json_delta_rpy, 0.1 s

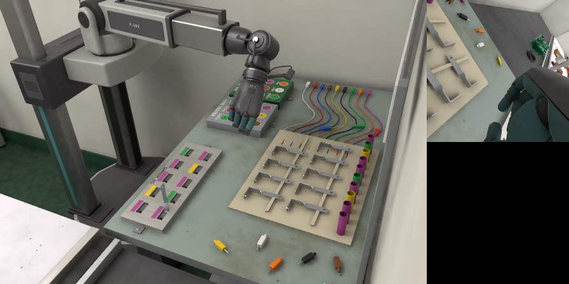R 680 -252 922, -21 -7 -98, 23 -97 2, 4, tips 18 31 104, 18 64 105, 6 36 86, -8 31 79, -18 32 70. Base. Camera 1035 -1060 1517, -40 71 -57, 89 45 -7

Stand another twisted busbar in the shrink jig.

{"arm": {"position": {"x": 9.9, "y": 17.8, "z": 0.5}, "rotation": {"roll": -1.2, "pitch": 3.7, "yaw": 1.0}}}
